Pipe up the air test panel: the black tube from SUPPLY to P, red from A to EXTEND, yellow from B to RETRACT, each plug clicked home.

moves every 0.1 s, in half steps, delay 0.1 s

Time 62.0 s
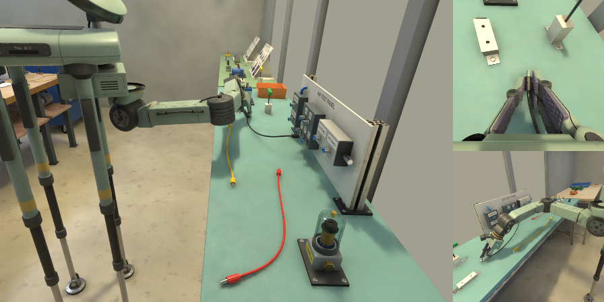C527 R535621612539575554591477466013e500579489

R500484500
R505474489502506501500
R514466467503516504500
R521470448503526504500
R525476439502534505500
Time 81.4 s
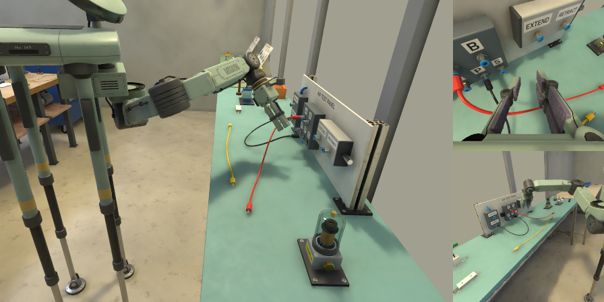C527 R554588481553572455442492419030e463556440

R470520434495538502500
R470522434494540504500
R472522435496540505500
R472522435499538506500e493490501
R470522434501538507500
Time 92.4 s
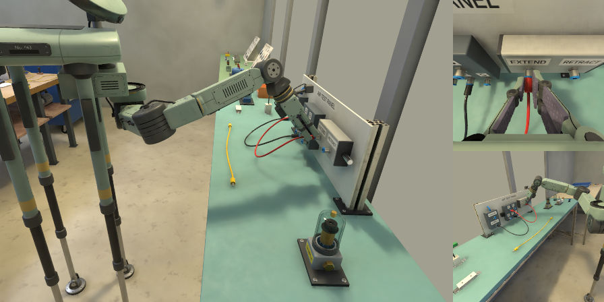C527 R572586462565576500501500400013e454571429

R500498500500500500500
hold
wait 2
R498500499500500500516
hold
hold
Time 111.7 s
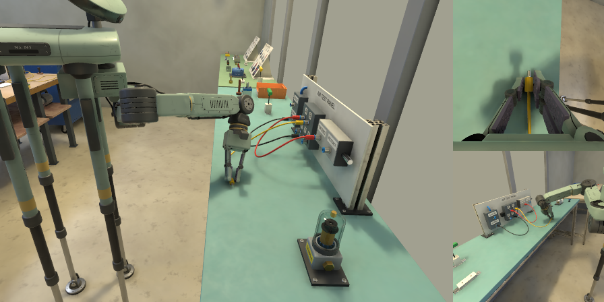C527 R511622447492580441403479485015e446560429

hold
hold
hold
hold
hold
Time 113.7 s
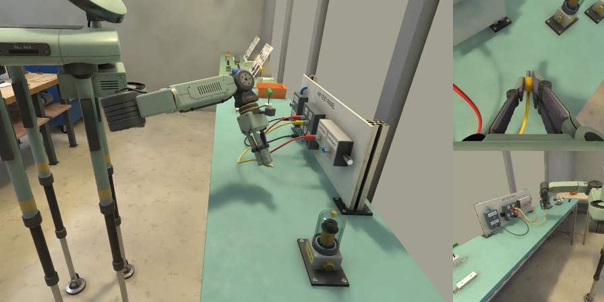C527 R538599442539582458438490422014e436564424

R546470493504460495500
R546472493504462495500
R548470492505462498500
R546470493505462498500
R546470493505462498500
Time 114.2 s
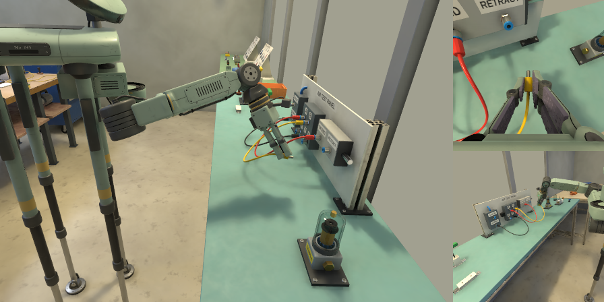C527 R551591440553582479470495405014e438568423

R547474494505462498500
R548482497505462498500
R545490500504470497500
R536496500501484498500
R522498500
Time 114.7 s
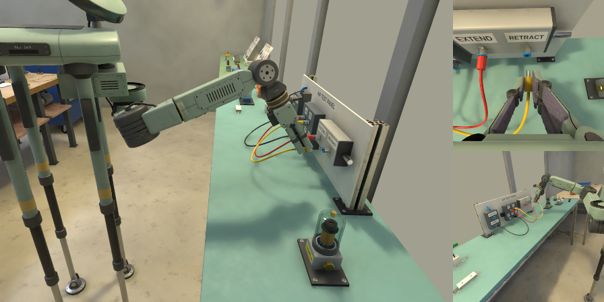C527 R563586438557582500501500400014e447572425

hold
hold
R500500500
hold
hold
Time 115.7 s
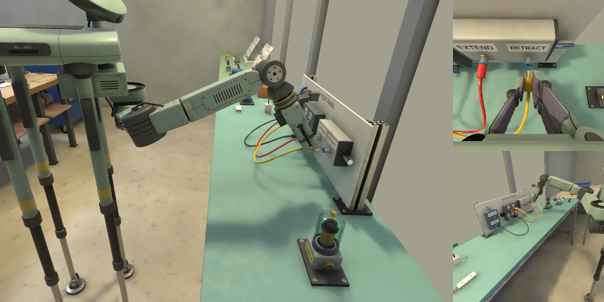C527 R568586439557582501501500400014e451572427

R517500502
R513500500
R515502501501500498500
R513502502
hold
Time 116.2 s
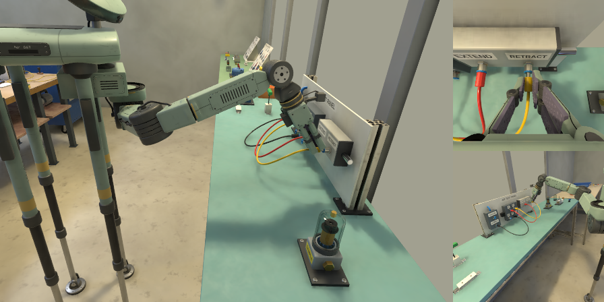C527 R571586438557582501501500400013e453571428

hold
hold
R512502503500498496500
R516502503
R522504506500498496500
R526504506501500494500
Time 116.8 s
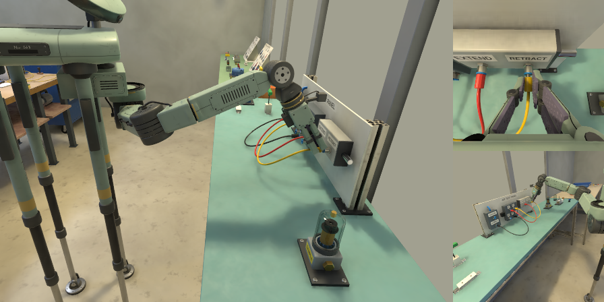C527 R572586438557582501502500400014e454572429

hold
hold
R522504506499498493500
hold
hold
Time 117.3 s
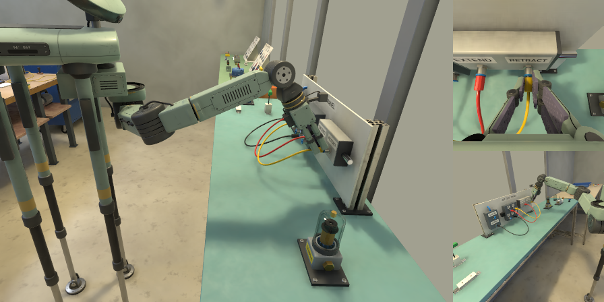C527 R572586438558582500501500400013e455572429

R523504507
R525504508502498492500
R530504508
R533506509500498491500
R534506508
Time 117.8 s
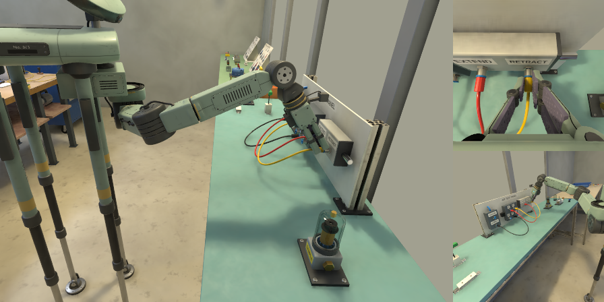C527 R573586439558582501502500400013e456572430

R531506509
R524506505500500491500
R516504503500500496500
R506504501501500498500
R500502500500500500500
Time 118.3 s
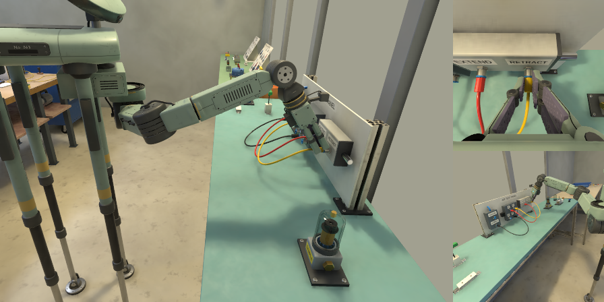C527 R573586439557582501501500400013e455571429

R500502500
R499502502
hold
hold
R500500500
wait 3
R498500499500500500516
hold
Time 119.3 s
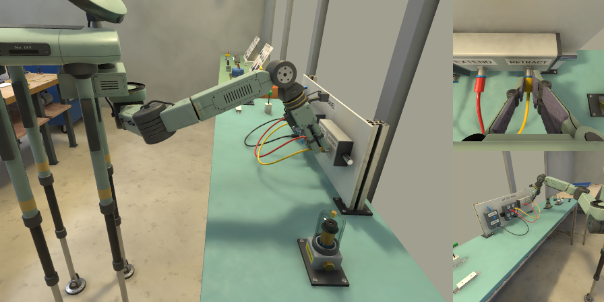C527 R573586439558582501501500400014e455571429

hold
hold
hold
hold
R488488501
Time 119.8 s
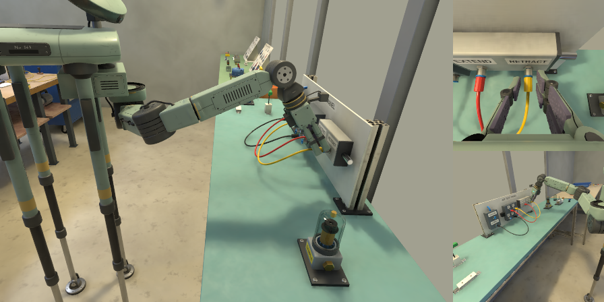C527 R573586438558582501501500400029e455571429

R456460499500500496500
R426438497500500491500
R409434496500500487500
R405442498502500483500
R402446499502500481500
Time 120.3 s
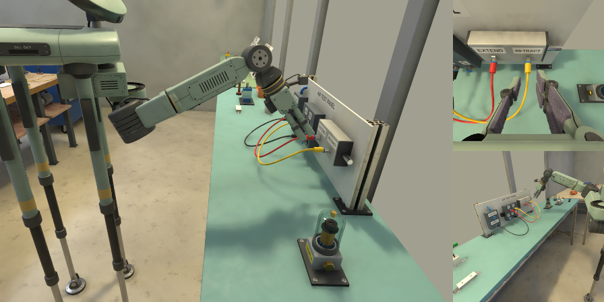C527 R554572438565576500501499400029e436569422

R416454499501500485500
R454476498
R489496499
R502502501502498501500
hold
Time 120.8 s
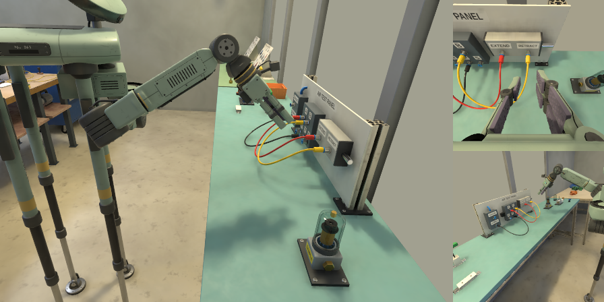C527 R543566438571571501501500400029e425570419

hold
hold
hold
hold
hold
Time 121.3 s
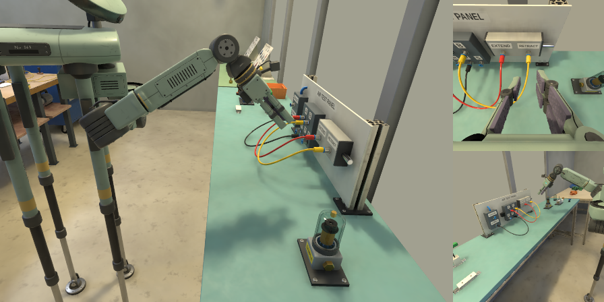C527 R543566438571571501501500400030e425570419

hold
hold
hold
hold
hold
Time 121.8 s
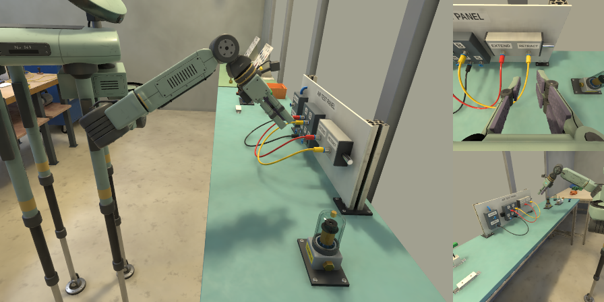C527 R543566438571571501501500400030e425570419

done
